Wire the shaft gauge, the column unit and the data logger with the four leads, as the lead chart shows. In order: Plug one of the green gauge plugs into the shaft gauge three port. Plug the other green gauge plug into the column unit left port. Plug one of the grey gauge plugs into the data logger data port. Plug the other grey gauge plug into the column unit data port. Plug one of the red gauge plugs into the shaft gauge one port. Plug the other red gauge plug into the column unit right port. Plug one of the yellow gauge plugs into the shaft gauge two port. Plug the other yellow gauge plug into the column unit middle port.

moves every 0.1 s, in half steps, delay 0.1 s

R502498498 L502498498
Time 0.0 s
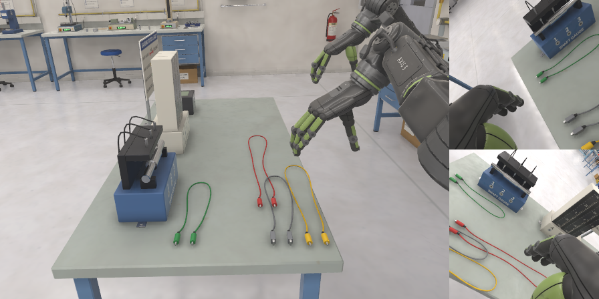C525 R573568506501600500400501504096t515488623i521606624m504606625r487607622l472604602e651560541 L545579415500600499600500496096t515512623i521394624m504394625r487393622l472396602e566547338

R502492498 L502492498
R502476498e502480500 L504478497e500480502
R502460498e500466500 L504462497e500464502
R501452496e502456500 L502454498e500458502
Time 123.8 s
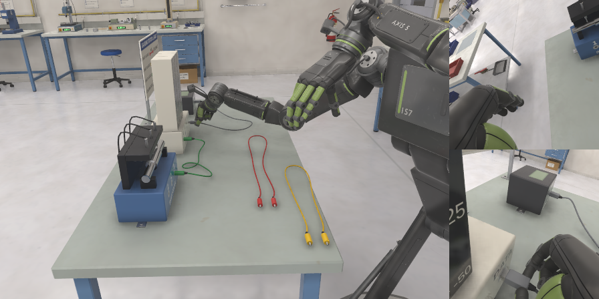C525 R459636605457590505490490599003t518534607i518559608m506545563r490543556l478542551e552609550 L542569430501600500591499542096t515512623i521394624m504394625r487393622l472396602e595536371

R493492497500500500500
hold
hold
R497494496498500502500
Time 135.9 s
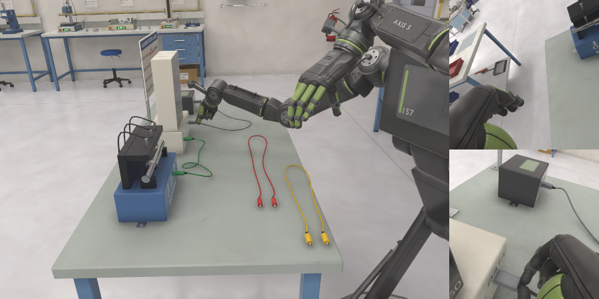C525 R460635605457590500499500600000t516536606i519553608m507545563r490543556l478542551e550606549 L542568430501600499591500542096t515512623i521394624m504394625r487393622l472396602e595536371

hold
hold
hold
R502500500
R504500499t503512493i503488492
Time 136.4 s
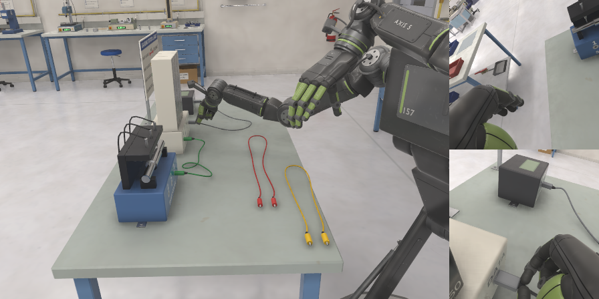C525 R460635605457590500499500600000t516536606i519553608m507545563r490543556l478542551e550606549 L543568430501600499591500542096t515512623i521394624m504394625r487393622l472396602e595536371

R504502499t501504498i501496498
Rt500499500i500501500
Rt500497500i500503500
Rt500494501i499506500
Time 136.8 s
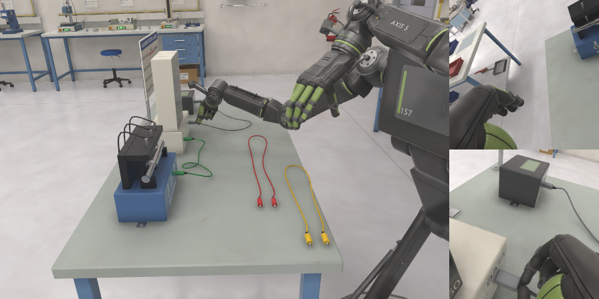C525 R460635605456590499498500600000t517535606i519553608m507545563r490543556l478542551e551608549 L541569429501600500591499542096t515512623i521394624m504394625r487393622l472396602e595536371

Rt500490501i498514500m500499505r500499502l500500503
Rt500495500i498515499m500499506r500498506l500499503
Rt501499500i499508500m500500506r500498506l501498506
R506494499t501499500m500500506r500500502l500499503
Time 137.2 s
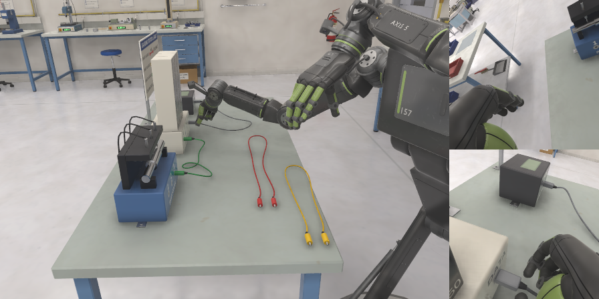C525 R460635605456590499498500600013t517527607i517566608m507544567r490541559l478541553e551608549 L541569430501600500591499542096t515512623i521394624m504394625r487393622l472396602e595536371

R510490498t500499500m500499505r500500502l500500503
R514486498500498500500i500499500r500500502l500500502
R524480496502496500500m500500502
R533476489504492499500r500500502
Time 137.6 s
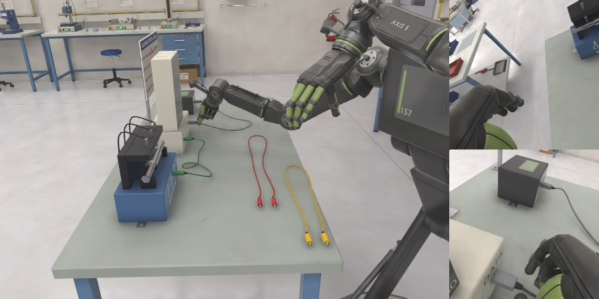C525 R461634605456590499497500600014t517527606i517568608m507543573r490541563l478540558e552609550 L542569430501600500591499542096t515512623i521394624m504394625r487393622l472396602e595536371

R538476473508488501500r500500502l501500501
R542482459514484500500
R543492442518478499500l500499501
R541496428522474498500
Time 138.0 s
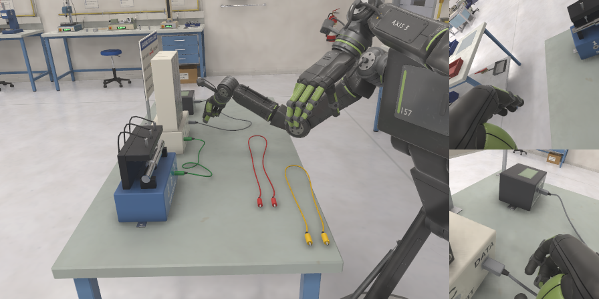C525 R469630600457590501489493599014t517526606i517568608m507544574r490541565l479540559e560617549 L542569430501600499591499542096t515512623i521394624m504394625r487393622l472396602e595536371

R538500423524474498500
R538502423524474498500
R540502423524472498500e564534498
R540502423524472498500e563528502
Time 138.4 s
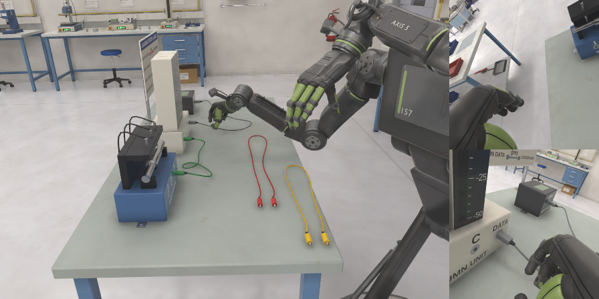C525 R477630584457590509469477592014t517526606i517568608m507544574r490541566l478539560e573628545 L542569430501600500591499542096t515512623i521394624m504394625r487393622l472396602e595536371

R540502421522474498500e559524499
R539502419520472499500
R541502416518470497500
R543502414513470494500
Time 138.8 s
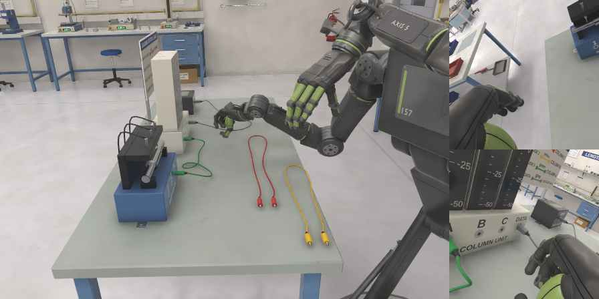C525 R485631566456589515451463579014t517526606i517568608m507544574r490541566l478539560e587633545 L542569430501600500591499542096t515512623i521394624m504394625r487393622l472396602e595536371

R544502410509470492500e539508504
R546502407505470491500e535504506
R548500407502468489500
R547500405502468489500
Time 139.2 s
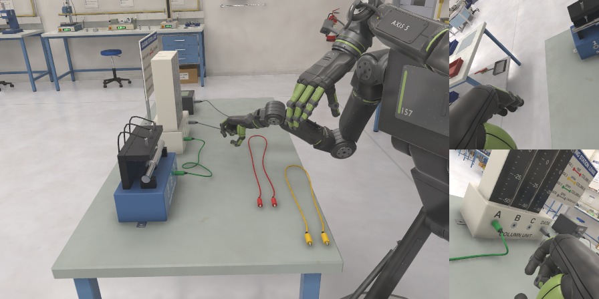C525 R494632546458590512433460562014t517526606i517568608m507544574r490541566l478539560e596635545 L542569430501600500591499542096t515512623i521394624m504394625r487393622l472396602e595536371

R545502405503468491500
R545502405503468491500e514502500
R546502407499468492500
R544502412493468493500
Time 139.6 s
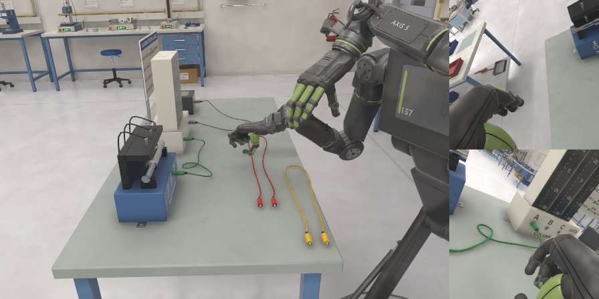C525 R504633525463593504417464544014t517526606i517568608m507544574r490541566l478539560e601636544 L542569430501600500591499542096t515512623i521394624m504394625r487393622l472396602e595536371

R543502414485468494500
R543502416481468495500
R543502418481470495500e518500501
R541502418479470495500e516500501
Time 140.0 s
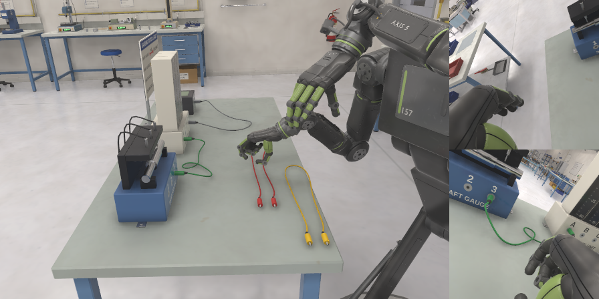C525 R514635506468594488408472526014t517526606i517568608m507544574r490541566l478539560e605637542 L542569430501600500591499542096t515512623i521394624m504394625r487393622l472396602e595536371

R541504418479470497500e518502499
R539504419479470497500e516502497
R536502425481472497500
R530502436483476497500
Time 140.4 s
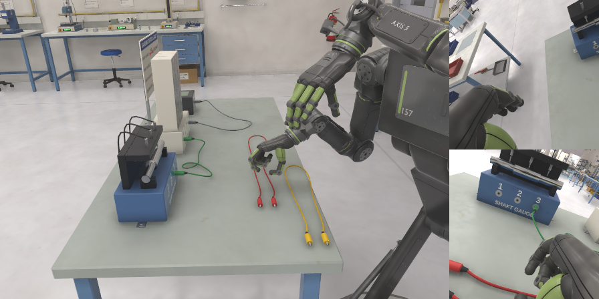C525 R523636487476591467403477508014t517526606i517568608m507544574r490541566l478539560e609637542 L542569430501600500591499542096t515512623i521394624m504394625r487393622l472396602e595536371

R523502456488484498500
R516500473492490499500
R508498489
hold
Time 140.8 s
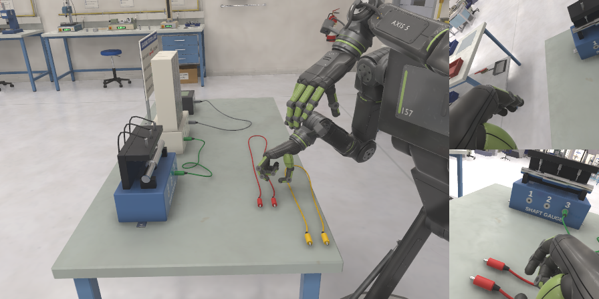C525 R528636476482588456402479497014t517526606i517568608m507544574r490541566l478539560e610637541 L542569430501600500591499542096t515512623i521394624m504394625r487393622l472396602e595536371

R502498500
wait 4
R500498502
hold
hold
hold
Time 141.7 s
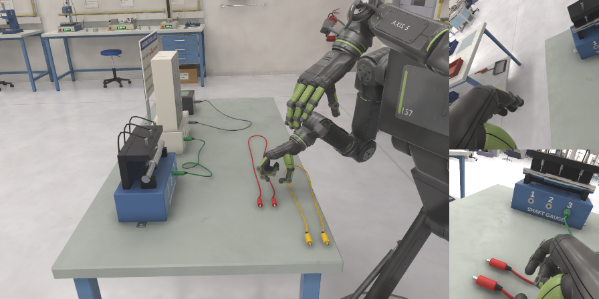C525 R528636476482588455402479497014t517526606i517568608m507544574r490541566l478539560e610637541 L542569430501600500591499542096t515512623i521394624m504394625r487393622l472396602e595536371

R502502489500500498500
R500506476499500496500
R499512460501500494500
R500518451501500494500e475508470
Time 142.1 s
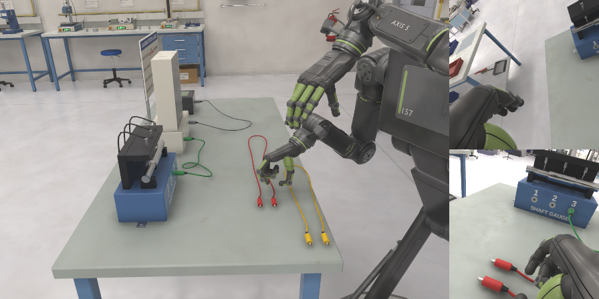C525 R528638473484588455402481497014t517526606i517568608m507544574r490541566l478539560e609638539 L542569430501600499591499542096t515512623i521394624m504394625r487393622l472396602e595536371

R501522457501502494500e474502490
R501524469e487500496
R501522484
R503516493
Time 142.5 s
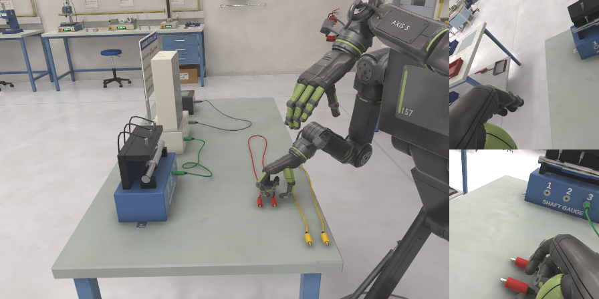C525 R527643465487589456401485498014t517526606i517568608m507544574r490541566l478539560e605639535 L542569430501600500591499542096t515512623i521394624m504394625r487393622l472396602e595536371

R504510497
R502504498
hold
hold
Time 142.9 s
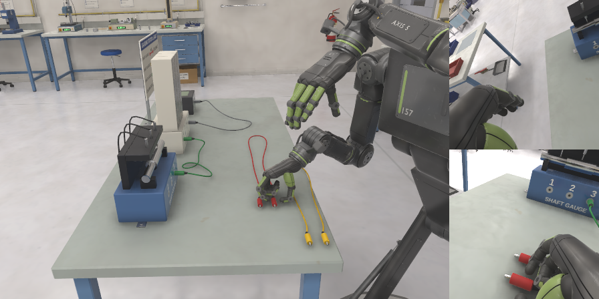C525 R527645464487589456401484498014t517527606i517568608m507544574r490541566l478539560e606639535 L542569430501600500591499542096t515512623i521394624m504394625r487393622l472396602e595536371

Rt501505500i501495500
R500500502
R500502500t500504500i500495500
Ri501495500
R502500500500500498500i501495500
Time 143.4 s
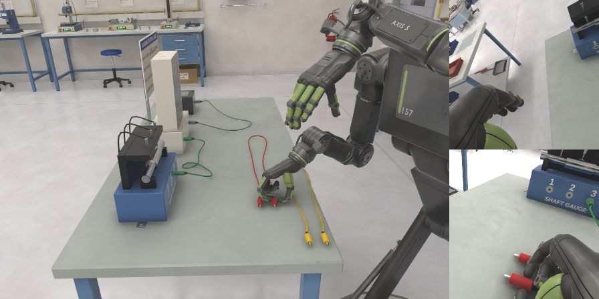C525 R527646464487589456401484498007t518531606i518562608m507544574r490541566l478539560e606639535 L542569430501600500591499542096t515512623i521394624m504394625r487393622l472396602e595536371

R502500500499500494500t500502500i501495500
R502500500500500490500t500503500i500495500
R502500500501500484500i499500500
R504502499501498482500t500501499i500498499m500500499
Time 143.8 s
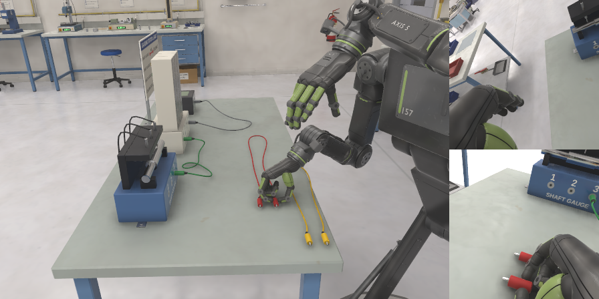C525 R527646464492589456400490498003t518533607i518557608m507544574r490541566l478539560e605639534 L542569430501600500591499542096t515512623i521394624m504394625r487393622l472396602e595536371

R504504499500498486500t500503498i501495497m500500497r500500498l501501498
R504502499501500492500t500504497i501493496r500500497
R504500499501500496500i501494497m500500497r500500497l501501497
R504500499500500498500t500504498m500500497r500500497
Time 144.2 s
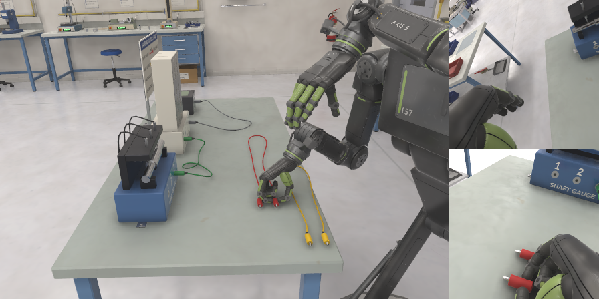C525 R528646464501590456400500498002t518534606i519557607m507544572r490541563l479540558e601639532 L542569430501600500591499542096t515512623i521394624m504394625r487393622l472396602e595536371

Rm500500497r500500497l500500498
Rm500500497r500500497l500500498
R502496500t500505497i501493497m500500497r500500497l500500498
R502492500500502500500t501509495i502489494m500500497l500501498
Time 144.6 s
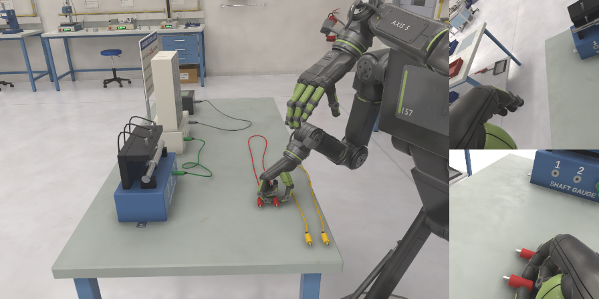C525 R528646464501590456400500498002t518534606i518557607m507544568r490541560l479540555e600639532 L542569430501600500591499542096t515512623i521394624m504394625r487393622l472396602e595536371

R504486501500504500500t501508496i502490495m500500497r500501498l500501498
R504472501498506500500t500505498i501493497m500500497r500501498l500501498e482498501
R500460500498510500500t500503498i501495498m500501498l500501498e466496504
R496458501498518498500m500501498r499501498e467496487
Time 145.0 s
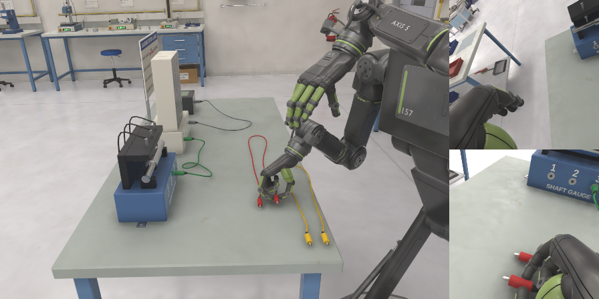C525 R528642464500590455400501501002t518534606i518557608m507544564r490541557l478541552e599639532 L542569430501600500591499542096t515512623i521394624m504394625r487393622l472396602e595536371

R492464499497524496500e470498479
R488476498497528496500r500501499e469498483
R484486499497532496500e469496485
R482492499496536499500e473496484
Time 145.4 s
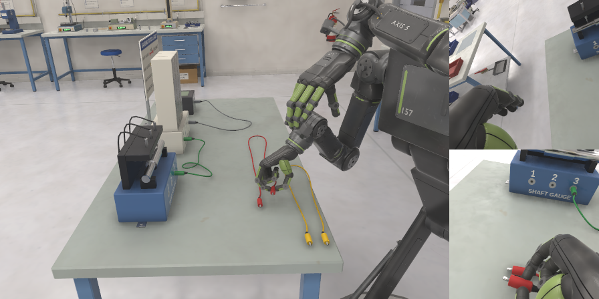C525 R525636464493589454402503520002t518534606i519557608m507545562r490542556l478542551e592639529 L542569430501600500591499542096t515512623i521394624m504394625r487393622l472396602e595536371

R481494497496536499500e473496482
R481496497497536496500e468494479
R479496497497536496500e466492477
R479496497496536499500e470492477
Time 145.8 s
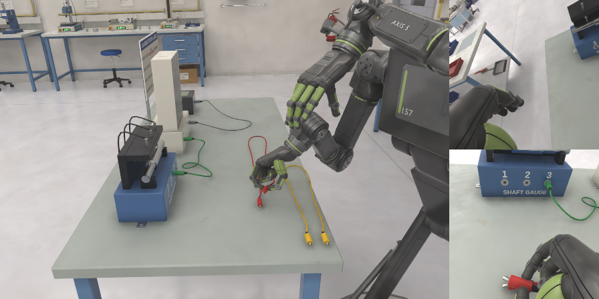C525 R520635464483588455411506546002t518534606i519557608m507545562r490542556l478542551e586638525 L542569430501600500591499542096t515512623i521394624m504394625r487393622l472396602e595536371

R479496497496536499500e478496465
R481496497497536496500e486496454
R481496497497536496500e490496449
R477496498495536497500e488494451
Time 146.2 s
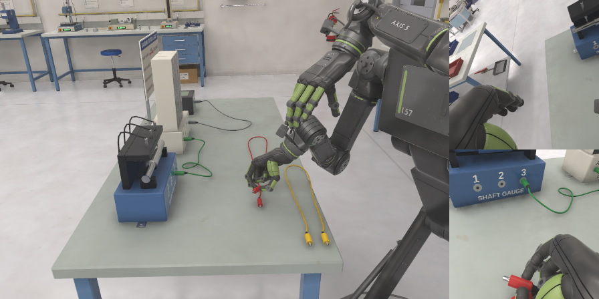C525 R515635463472587459427509568002t518534606i519557608m507545562r490542556l478542551e581637518 L542568430501600500591499542096t515512623i521394624m504394625r487393622l472396602e595536371

R473496496495536497500
R467494495493536497500
R463494496493536497500
R461496496493536497500
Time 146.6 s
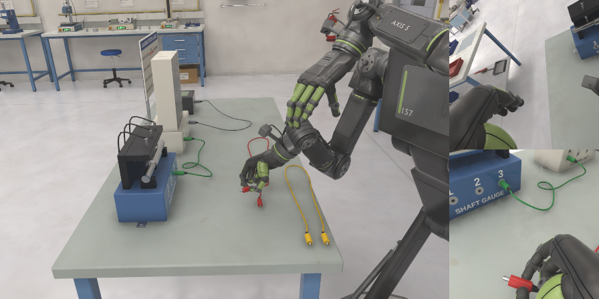C525 R507635463463586464448514585002t518534606i519557608m507545562r490542556l478542551e578635507 L542569429501600500591499542096t515512623i521394624m504394625r487393622l472396602e595536371

R457496497491534497500
R453494498491532495500e458472468
R449492496491530495500e446466478
R437492496489524494500e445460477
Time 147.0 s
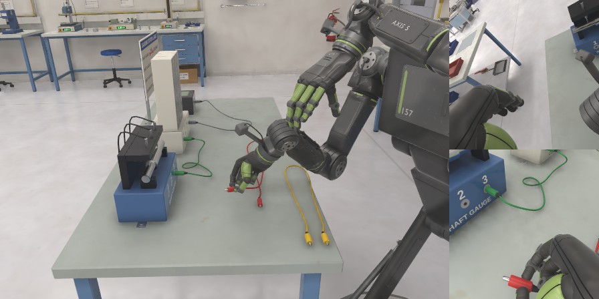C525 R497634462457585469472521594002t518534606i519557608m507545562r490542556l478542551e572630498 L542569429501600500591499542096t515512623i521394624m504394625r487393622l472396602e595536371

R424492496489518492500
R420496495489514492500t500504498i501494497
R422500495489514494500t500505497i502492496
R435504497491514495500t500507496i502491495e454452489
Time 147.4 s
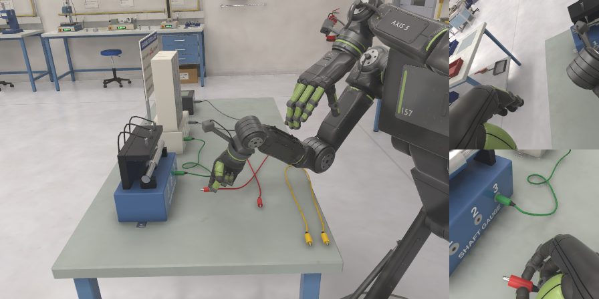C525 R480634461458585468487529595002t518534606i519557608m507545562r490542556l478542551e560620492 L542569429501600500591499542096t515512623i521394624m504394625r487393622l472396602e595536371

R449508498493514497500t500508495i501490494e455456499
R468508501496512499500t500509495i501489493e469468499
R482504501498506498500t501511494i503488492
R494500499500502500500t500509495i502490494r499501500
